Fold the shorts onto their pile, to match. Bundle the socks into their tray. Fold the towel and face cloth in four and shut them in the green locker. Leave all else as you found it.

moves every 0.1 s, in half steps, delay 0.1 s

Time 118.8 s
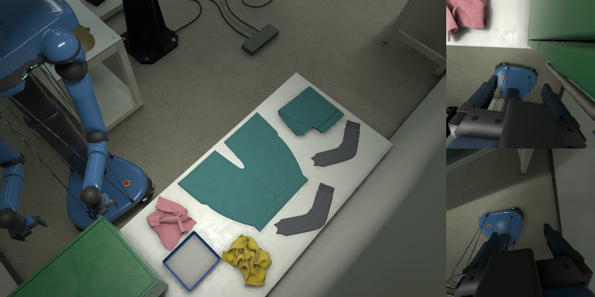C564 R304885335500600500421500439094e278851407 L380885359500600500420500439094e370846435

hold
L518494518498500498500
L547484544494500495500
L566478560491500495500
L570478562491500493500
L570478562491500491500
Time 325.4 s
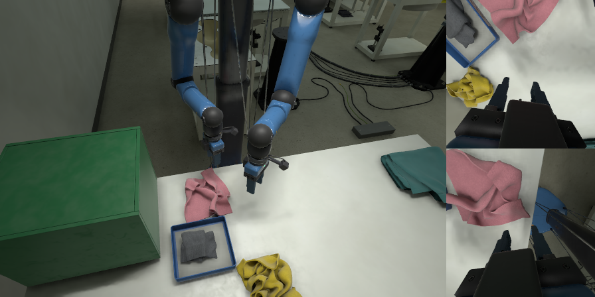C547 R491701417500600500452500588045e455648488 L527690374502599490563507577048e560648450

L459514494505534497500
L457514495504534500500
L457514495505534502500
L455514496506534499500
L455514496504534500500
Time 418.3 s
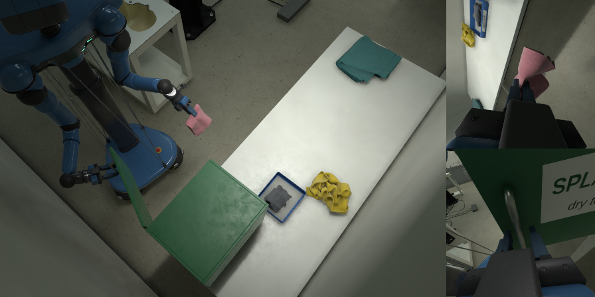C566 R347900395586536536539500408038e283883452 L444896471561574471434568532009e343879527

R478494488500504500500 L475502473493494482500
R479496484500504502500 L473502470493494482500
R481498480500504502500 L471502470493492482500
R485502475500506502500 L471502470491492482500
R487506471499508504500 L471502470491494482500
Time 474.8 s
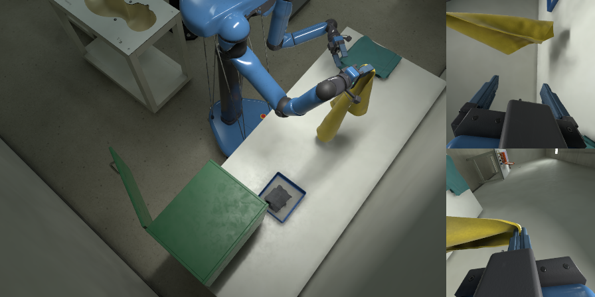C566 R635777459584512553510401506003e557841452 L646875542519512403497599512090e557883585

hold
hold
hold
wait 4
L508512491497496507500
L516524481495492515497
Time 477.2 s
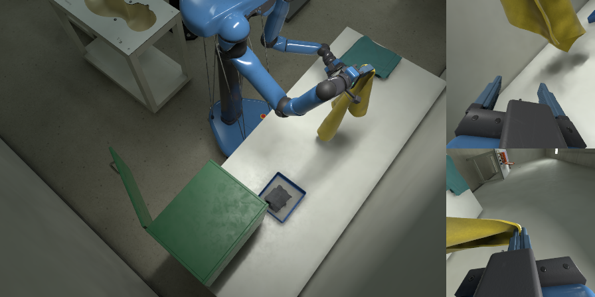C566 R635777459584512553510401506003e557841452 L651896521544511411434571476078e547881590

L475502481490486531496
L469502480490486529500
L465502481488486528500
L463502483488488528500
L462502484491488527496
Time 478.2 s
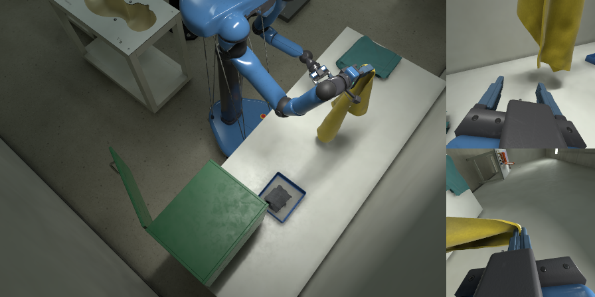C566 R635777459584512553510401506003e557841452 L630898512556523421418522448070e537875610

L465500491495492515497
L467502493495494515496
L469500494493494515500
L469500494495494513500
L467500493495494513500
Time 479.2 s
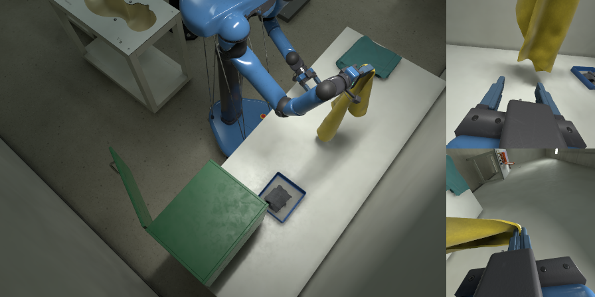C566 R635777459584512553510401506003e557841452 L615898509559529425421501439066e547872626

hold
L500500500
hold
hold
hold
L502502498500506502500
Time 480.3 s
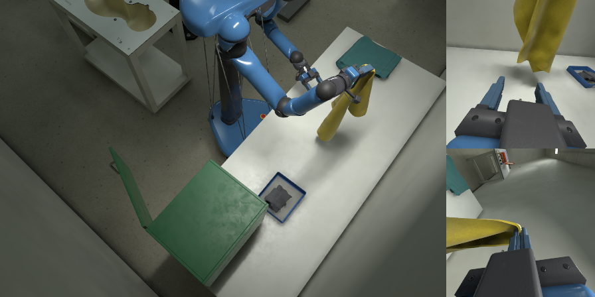C566 R635777459584512553510401506003e557841452 L618898509553526419417499445066e540873620

L513496494496510497500
L511496494496510497500
L511496494496512497500
L516496489494518497500
L524494480491524496495
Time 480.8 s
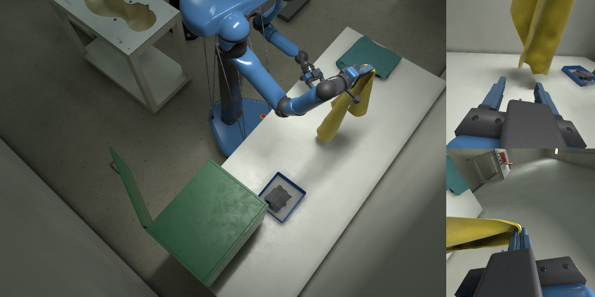C566 R635777459584512553510401506003e557841452 L623897506541521411410499457057e538875611

L528492473487530495500
L530492469487532495497
L529494467489528496500
L527498467493518497500
L520500461496510497500
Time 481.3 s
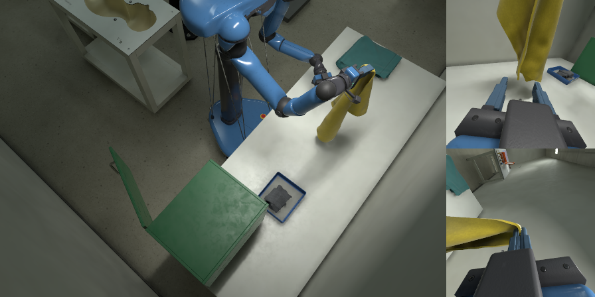C566 R635777458584512553510401506003e557841452 L630896498521511403402499479054e549881596

L509502455498504500496
L505504452
L503506454
L500504467
hold
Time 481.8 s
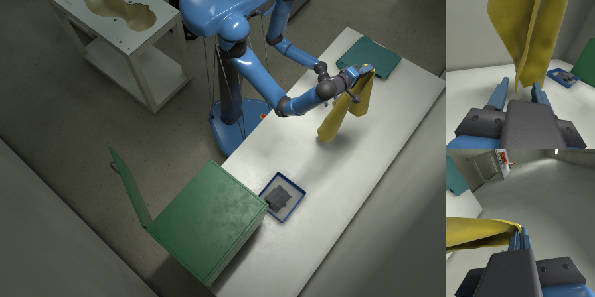C566 R635777458584512553510401506003e557841452 L632897486519510402402499480050e558883592

hold
hold
hold
hold
hold
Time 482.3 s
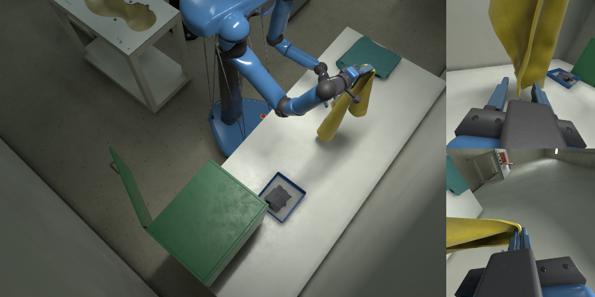C566 R635777459584512553510401506003e557841452 L632897486520510402402499480050e558883592

hold
L500500500502500498484
L500500500502500498468
hold
hold
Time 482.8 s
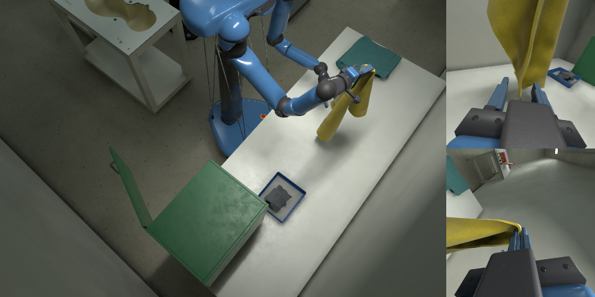C566 R635777459584512553510401506003e557841452 L632897486520511403402500480036e558883592

hold
hold
hold
L500498500500500500489
hold
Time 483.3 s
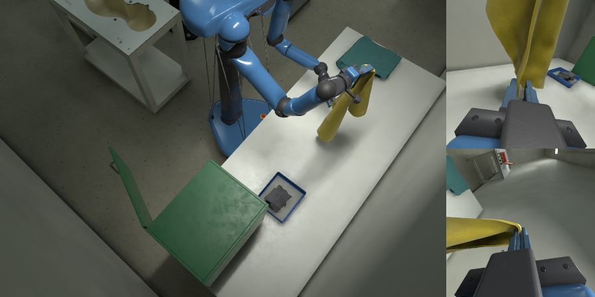C566 R635777459584512553510401506003e557841452 L632897486520511403402500480006e558883592

hold
hold
hold
hold
hold
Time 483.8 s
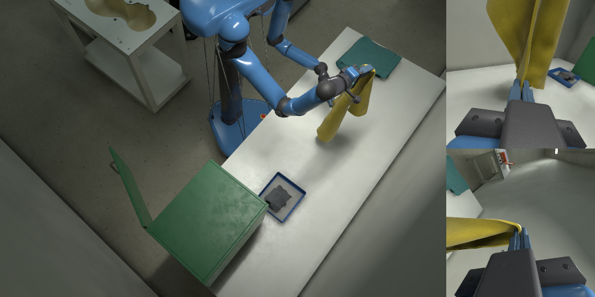C566 R635777459584512553510401506003e557841452 L632897486520511403402500480006e558883592

hold
hold
hold
hold
hold
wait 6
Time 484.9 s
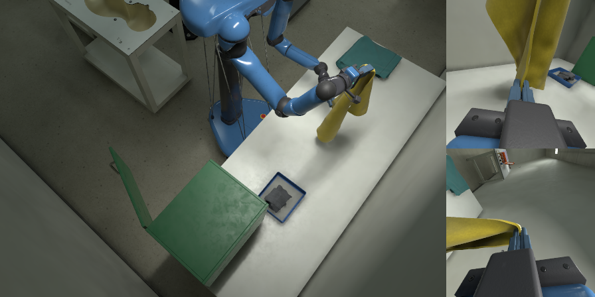C566 R635777459584512553510401506003e557841452 L632897486520511403402500480006e558883592

hold
hold
hold
hold
hold
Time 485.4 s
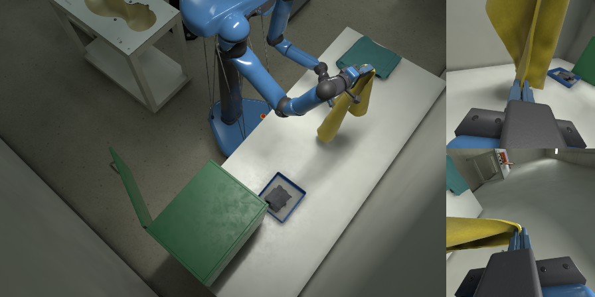C566 R635777459584512553510401506003e557841452 L632897486520511403402500480006e558883592

hold
hold
hold
hold
hold
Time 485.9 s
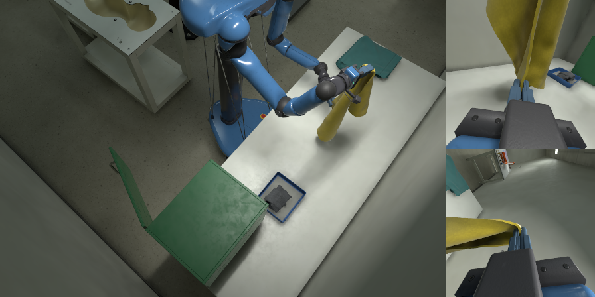C566 R635777459584512553510401506003e557841452 L632897486520511403402500480006e558883592

hold
hold
hold
hold
hold
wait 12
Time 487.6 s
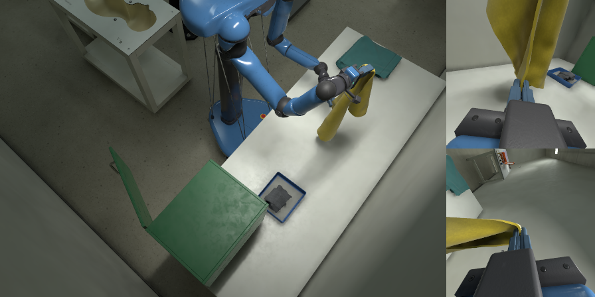C566 R635777459584512553510401506003e557841452 L632897486520511403402500480006e558883592

hold
hold
hold
hold
hold
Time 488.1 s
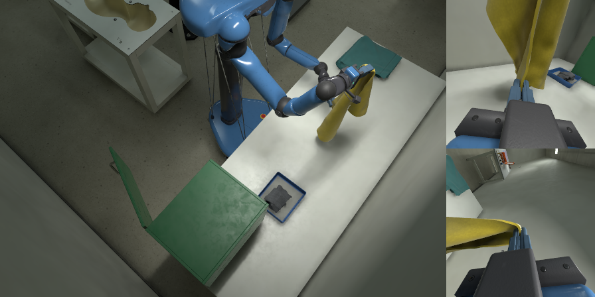C566 R635777459584512553510401506003e557841452 L632897486520511403402500480006e558883592

hold
hold
hold
hold
hold
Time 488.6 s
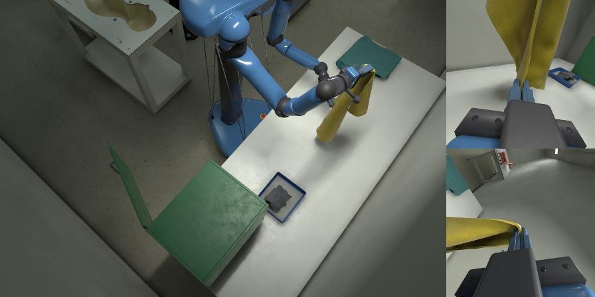C566 R635777459584512553510401506003e557841452 L632897486520511403402500480006e558883592

hold
hold
hold
hold
hold
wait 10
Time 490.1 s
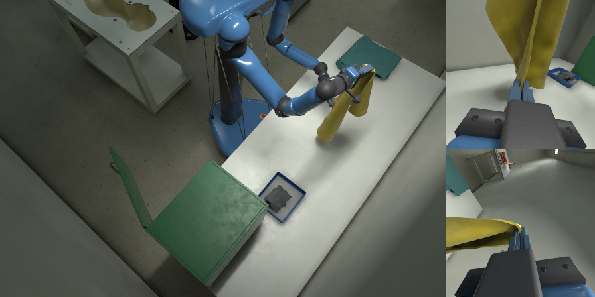C566 R635777459584512553510401506003e557841452 L632897486520511403402500480006e558883592

hold
hold
hold
hold
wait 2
L498500502498500500508
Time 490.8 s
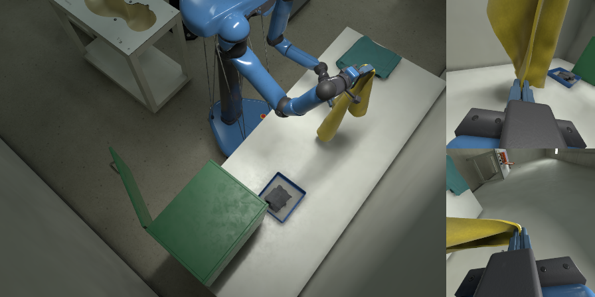C566 R635777459584512553510401506003e557841452 L632897486520511403402500480006e558883592

L498500502498500500495
hold
hold
L500498502500500500495
L500498502500500500485
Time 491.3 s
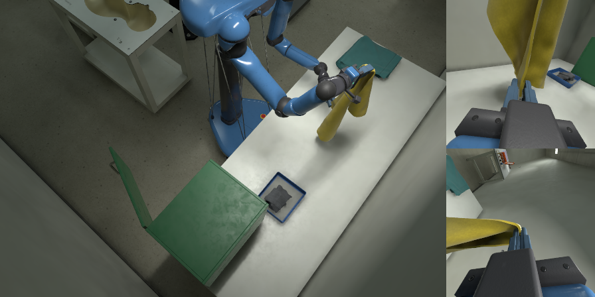C566 R635777459584512553510401506003e557841452 L632897486520510402402500480006e557883592

hold
L498500500
hold
hold
hold
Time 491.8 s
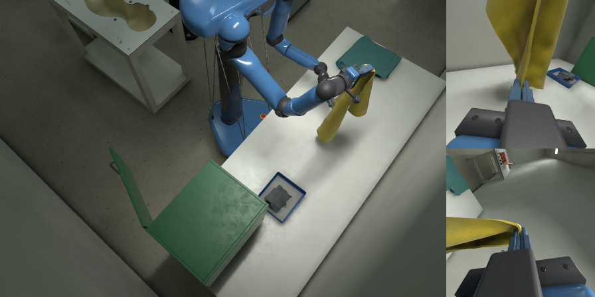C566 R635777459584512553510401506003e557841452 L632897486520510402402500480006e557883592

hold
hold
hold
hold
hold
R495500495502504502500 L511486498503500494500
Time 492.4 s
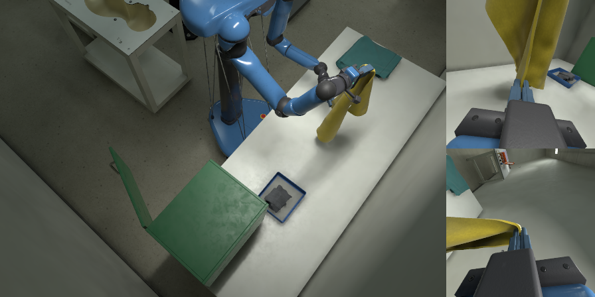C566 R635777459584512553510401506003e557841452 L632897486520510402402500480006e557883592

R492500488501510504500 L519472498508500489500
R491502486501512504500 L523464498511502488500
R489502486501512506500 L523466498509502487500
R489504486501514506500 L523466498509502487500
R489506484501514506500 L525464499511500488500
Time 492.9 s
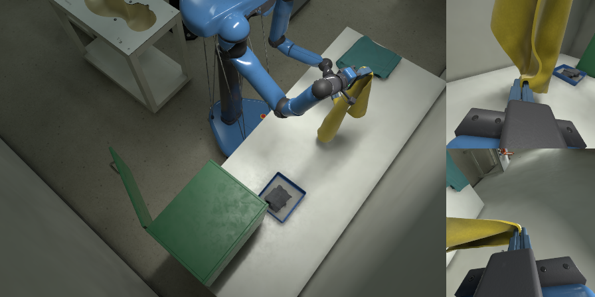C566 R633778455589515543515401503003e556842451 L638889486520516403402513482006e561883589

R489508484501514506500 L525462499511500488500
R487508483503514507500 L526462501511502486500
R485510483503514507500 L526460503511502484500
R485512481500516508500 L526460503511502484500
R483514480500518508500 L526458505513502484500
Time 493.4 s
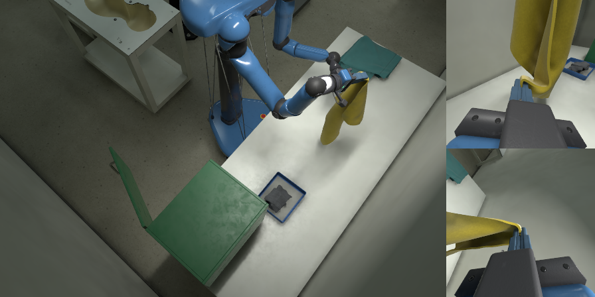C566 R629781450593521530522402499003e554844451 L645878486521523405405528486003e568883585

R482516478502518509500 L527456507514502482500
R480518476502518509500 L526456511514502482500
R478522475502516509500 L524454513514502482500
R475530473502516509500 L521452516516502481500
R473538472502518511500 L520454520516502481500
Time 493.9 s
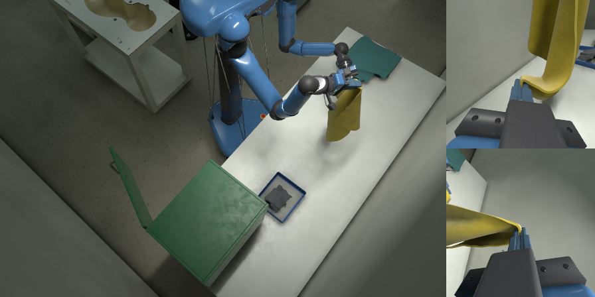C566 R623787443595528515529405493003e550847451 L652866489524533409411545493003e576882579

R471546472502520511500 L520452524514502480500
R469552472502518509500 L521448527514502480500
R469554472502518509500 L523446527516502479500
R470556474502518509500 L523446527516504479500
R470556476502520509500 L525450529516504481500
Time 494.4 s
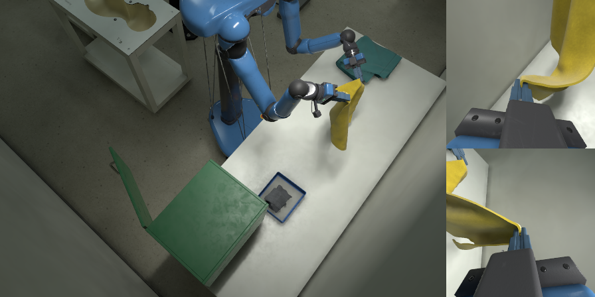C566 R615802435594535499535407485003e543856454 L658851496529541413421562503003e587880575

R472554478502518509500 L525456529516502481500
R473550482502516509500 L523460529514502480500
R472546484502516509500 L521466527514502482500
R472544488500516508500 L518476524514502482500
R471544490501514506500 L516482521514502482500
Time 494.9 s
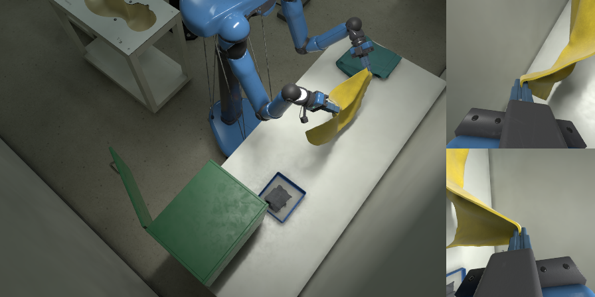C566 R607817430589543483539411477003e535865461 L665841505536547419435574515003e597876572

R473542493503512507500 L514488521513502484500
R473538493503512507500 L510490522513502484500
R474538495501512506500 L506492524511502484500
R474538497501512506500 L502494523511502486500
R475534501501512504500 L500494522511502486500
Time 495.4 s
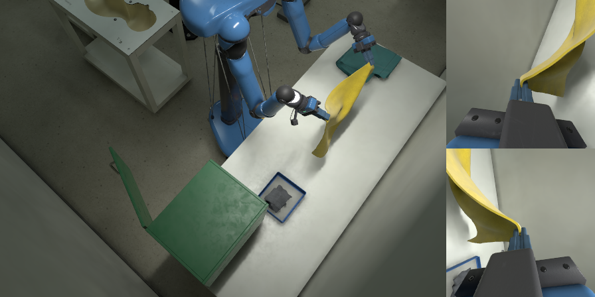C566 R600827428584548475541413472003e528871468 L667839510541551424445580524003e600875572

R475532501501510504500 L500494522511500486500
R477532502501510504500 L497496524511500488500
R478532500503510505500 L496498522509502487500
R477532502501510504500 L496498520509502487500
R479528502501508504500 L496498520508502489500
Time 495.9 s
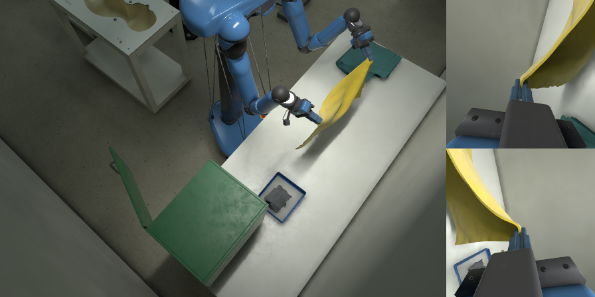C566 R594836428580551468541415467003e522876476 L666838516547552428456584532003e599876573

R487516502501504504500 L497498514505502493500
hold
hold
L500500498
hold
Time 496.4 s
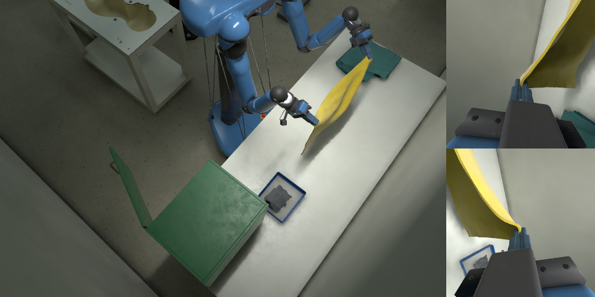C566 R592838428578553467542416466003e520877477 L666838518547552429459584535003e599876574

hold
hold
hold
hold
hold
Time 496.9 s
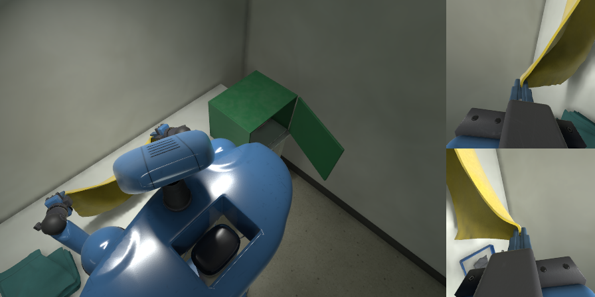C553 R413759464426553541462416539003e480798409 L331759383460552575537584461003e392797320

hold
hold
hold
hold
hold
